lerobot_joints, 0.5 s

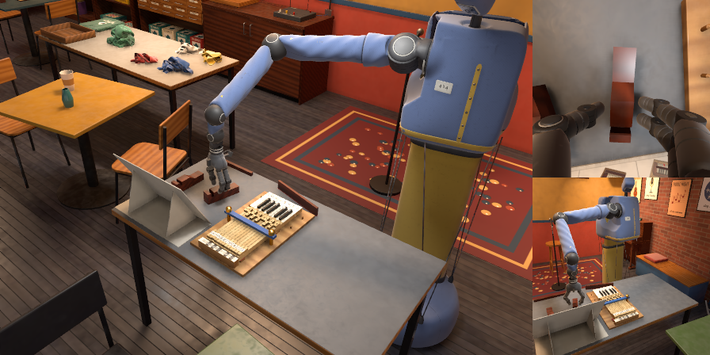R joints 42 86 -71 79 -61 3 19, 490 -898 71, 0 1 -100, 44 90 0, 54, tips 0 -39 177, 15 37 178, -15 37 178. Torso joints 861. Base. Camera 1999 87 1293, -75 -37 -55, -45 89 2
{"j1.pos": 42.1, "j2.pos": 86.2, "j3.pos": -71.2, "j4.pos": 78.6, "j5.pos": -61.1, "j6.pos": 2.7, "j7.pos": 18.8, "grip.pos": 35, "thumb_x.pos": 0.0, "thumb_y.pos": -39.0, "thumb_z.pos": 176.5, "index_x.pos": 15.2, "index_y.pos": 37.3, "index_z.pos": 177.9, "middle_x.pos": -15.2, "middle_y.pos": 37.4, "middle_z.pos": 177.8, "t1.pos": 860.8, "forward.pos": 0.0, "left.pos": 0.0, "turn_left.pos": 0.0}

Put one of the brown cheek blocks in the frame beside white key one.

{"j1.pos": 41.5, "j2.pos": 85.7, "j3.pos": -71.4, "j4.pos": 78.0, "j5.pos": -60.1, "j6.pos": 2.5, "j7.pos": 18.8, "grip.pos": 36, "thumb_x.pos": 0.0, "thumb_y.pos": -39.0, "thumb_z.pos": 176.7, "index_x.pos": 15.2, "index_y.pos": 37.7, "index_z.pos": 178.1, "middle_x.pos": -15.2, "middle_y.pos": 37.5, "middle_z.pos": 177.7, "t1.pos": 860.9, "forward.pos": 0.0, "left.pos": 0.0, "turn_left.pos": 0.0}
